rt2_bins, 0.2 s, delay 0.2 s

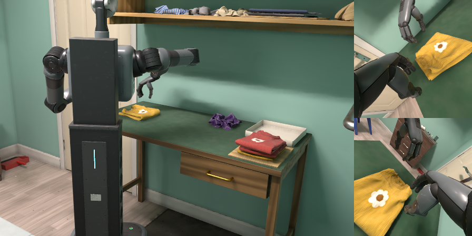R 619 -155 113, 1 0 -100, 32 95 0, 50, tips 17 14 123, 27 80 125, 6 80 125, -16 80 121. L 556 33 109, 0 1 -100, -76 65 0, 50, tips 17 -14 123, 27 -80 125, 6 -80 125, -16 -80 121. Base. Camera -1582 -345 637, 96 -1 -29, 0 -100 3

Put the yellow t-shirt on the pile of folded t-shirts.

0 123 111 128 128 128 120 122 128 128 128 128 128 128 128 128 128 128 128 128 128 113 127 127 129 121 122 128 128 128 128 128 128 128 128 128 128 128 128 128 128 134
